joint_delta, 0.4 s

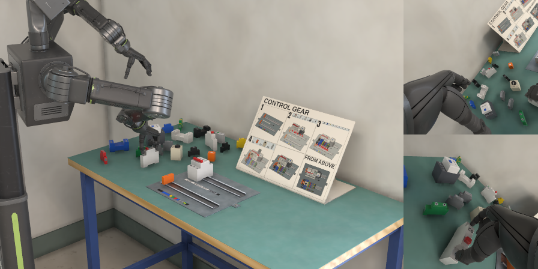R joints 77 20 -114 110 -152 67 -85, 444 22 64, 0 0 -100, 95 31 0, 36, tips 12 6 105, 12 73 106, 5 36 62, -9 33 56, -18 32 50. L joints 143 43 -133 132 77 -59 88, 454 146 333, 0 0 -100, -100 0 0, 81, tips 13 10 103, 18 -89 104, 3 -90 105, -11 -90 102, -24 -88 86. Torso joints 826. Base. Camera -360 -2084 973, 41 84 -35, 90 -44 -1

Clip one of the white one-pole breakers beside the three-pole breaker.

R495498498495494498502500t500500500i500501500m500500500r500500500l500500500
